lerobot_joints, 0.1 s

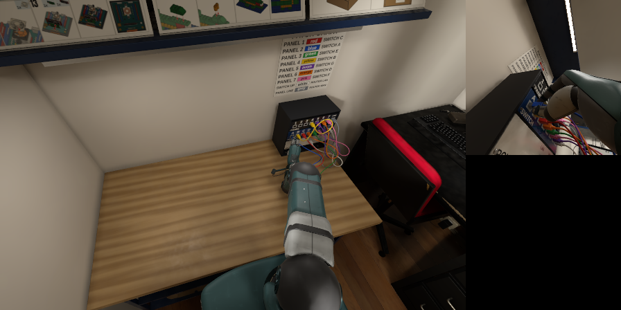R joints 30 100 57 -101 3, 688 -341 956, 88 -47 -5, 3 -6 100, 1, tips 17 34 124, 17 56 126, 7 45 62. Torso joints 775. Base. Head -15 49. Camera 15 153 1725, 64 -17 -75, -26 -97 0
{"j1.pos": 29.8, "j2.pos": 99.7, "j3.pos": 57.0, "j4.pos": -100.7, "j5.pos": 2.6, "grip.pos": 1, "thumb_x.pos": 16.7, "thumb_y.pos": 34.4, "thumb_z.pos": 124.5, "index_x.pos": 16.7, "index_y.pos": 55.8, "index_z.pos": 126.2, "middle_x.pos": 6.5, "middle_y.pos": 45.3, "middle_z.pos": 62.3, "t1.pos": 775.4, "forward.pos": 0.0, "left.pos": 0.0, "turn_left.pos": 0.0, "pan.pos": -14.8, "tilt.pos": 48.7}

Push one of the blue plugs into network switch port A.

{"j1.pos": 29.5, "j2.pos": 99.7, "j3.pos": 56.8, "j4.pos": -100.1, "j5.pos": 2.3, "grip.pos": 1, "thumb_x.pos": 19.8, "thumb_y.pos": 47.9, "thumb_z.pos": 120.2, "index_x.pos": 18.2, "index_y.pos": 42.0, "index_z.pos": 120.9, "middle_x.pos": 6.5, "middle_y.pos": 45.3, "middle_z.pos": 62.3, "t1.pos": 775.3, "forward.pos": 0.0, "left.pos": 0.0, "turn_left.pos": 0.0, "pan.pos": -14.8, "tilt.pos": 48.7}
